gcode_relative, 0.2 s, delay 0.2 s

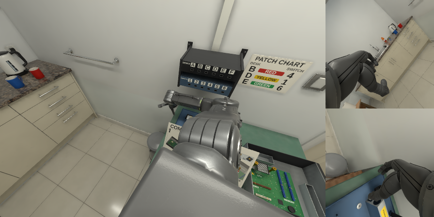R 321 -627 139, -29 -3 -96, 52 -84 -14, 63, tips 13 1 105, 20 76 105, 5 77 105, -8 34 56, -18 32 50. L 529 300 378, 41 8 -91, -90 15 -40, 28, tips 13 -11 91, 13 -67 92, 5 -36 62, -8 -34 55, -18 -33 50. Base. Head -60 46. Camera 91 -71 771, 35 -61 -72, -87 -50 0

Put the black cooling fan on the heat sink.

T1 G91 G1 X-19.8 Y-29.6 Z-27.3 A-2.8 B-3.2 C-5.2 S58.5
T1 M100 (thumb) 0.0 -6.7 -0.1
T1 M100 (index) 0.0 4.0 -0.1
T1 M100 (middle) 0.0 1.5 -0.1
T1 M100 (ring) -1.0 0.0 1.0
T2 G91 G1 X0.0 Y0.0 Z0.0 A0.0 B0.0 C0.0 S28.5
